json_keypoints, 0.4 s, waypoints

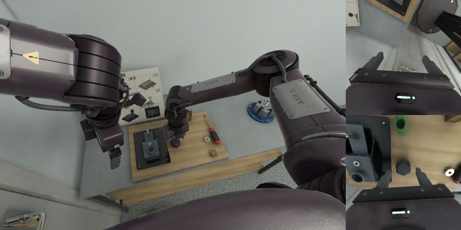R 468 -138 88, 0 0 -100, 12 -99 0, 68. L 354 101 373, -2 28 -96, -95 -30 -6, 110. Base. Head -17 52. Camera 128 -22 751, 58 -17 -79, -29 -96 0
{"right": {"points": [467.8, -138.2, 207.7, 462.6, -94.5, 87.7, 472.9, -181.8, 87.7]}, "left": {"points": [356.8, 67.1, 487.7, 292.0, 81.7, 368.5, 415.8, 120.6, 376.9]}, "base": [0.0, 0.0, 0.000], "head": [-0.290, 0.913]}

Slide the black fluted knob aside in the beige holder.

{"right": {"points": [466.3, -138.0, 172.6, 462.1, -94.4, 52.5, 470.5, -181.9, 52.6]}, "left": {"points": [356.7, 67.0, 487.8, 291.9, 81.6, 368.6, 415.6, 120.5, 377.0]}}
